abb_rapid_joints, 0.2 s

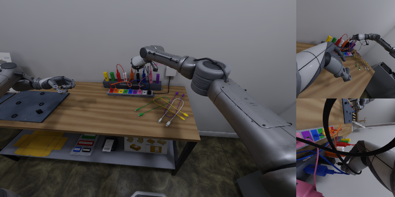R joints 91 14 -74 45 105 -34 -77, 877 143 181, 71 14 -69, -21 98 0, 1, tips 16 37 134, 18 60 136, 7 49 68, -11 47 60. L joints 35 72 -18 60 145 -87 -4, 593 485 182, -33 -88 -34, -94 35 1, 14, tips 16 -29 122, 18 -72 123, 7 -47 80, -11 -44 71. Torso joints 652. Base. Head 4 42. Camera 140 10 556, 74 5 -68, 7 -100 0
T_ROB_R: MoveAbsJ [91.0,13.9,-74.3,45.4,104.9,-33.6,-77.0], vmax, fine, tool0;
T_ROB_R: g_MoveTo 1.2;
T_ROB_R: Set_thumb [16.3,37.2,134.2];
T_ROB_R: Set_index [17.6,60.1,135.8];
T_ROB_R: Set_middle [6.7,49.1,67.6];
T_ROB_R: Set_ring [-10.7,47.0,59.9];
T_ROB_L: MoveAbsJ [34.8,72.0,-17.9,60.4,144.5,-86.7,-3.7], vmax, fine, tool0;
T_ROB_L: g_MoveTo 13.8;
T_ROB_L: Set_thumb [16.2,-29.5,122.1];
T_ROB_L: Set_index [17.9,-72.4,123.3];
T_ROB_L: Set_middle [7.1,-46.5,79.8];
T_ROB_L: Set_ring [-10.6,-43.5,71.0];
Set_torso [651.7];
Set_base [0.0,0.0,0.0];
Set_head [4.2,42.2];

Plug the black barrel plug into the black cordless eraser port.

T_ROB_R: MoveAbsJ [91.0,14.6,-74.9,46.8,104.5,-33.1,-75.9], vmax, fine, tool0;
T_ROB_R: g_MoveTo 0.0;
T_ROB_R: Set_thumb [17.5,48.0,130.9];
T_ROB_R: Set_index [19.4,48.7,131.8];
T_ROB_R: Set_middle [6.6,48.7,67.7];
T_ROB_R: Set_ring [-10.6,46.3,60.1];
T_ROB_L: Set_thumb [16.7,-29.4,122.2];
T_ROB_L: Set_index [17.9,-72.5,123.3];
T_ROB_L: Set_middle [7.1,-46.6,79.9];
T_ROB_L: Set_ring [-10.6,-43.7,70.7];
Set_base [0.1,0.0,0.0];
